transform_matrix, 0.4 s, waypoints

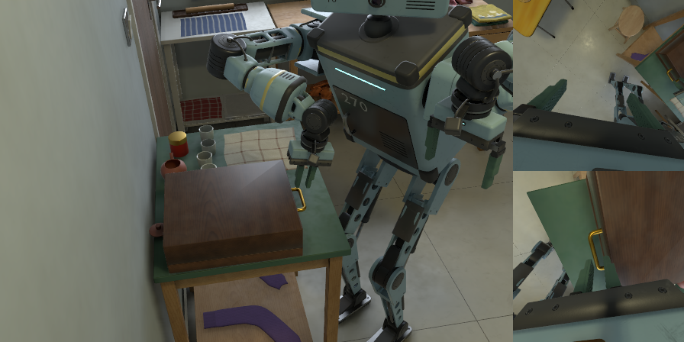R 356 -4 123, 17 -12 -98, 84 -51 20, 19. L 354 416 404, 0 0 -100, 0 -100 0, 110. Base. Camera 1104 803 998, -47 -64 -60, -78 63 -6
right matrix: 0.523 0.836 0.169 0.356 0.852 -0.510 -0.116 -0.004 -0.010 0.205 -0.979 0.123; gripper: 0.019
left matrix: 1.000 0.001 0.001 0.354 0.001 -1.000 0.000 0.416 0.001 0.000 -1.000 0.404; gripper: 0.110
base: 0.000 0.000 0.000

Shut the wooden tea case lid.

right matrix: 0.522 0.840 0.147 0.359 0.853 -0.513 -0.101 -0.006 -0.010 0.178 -0.984 0.062
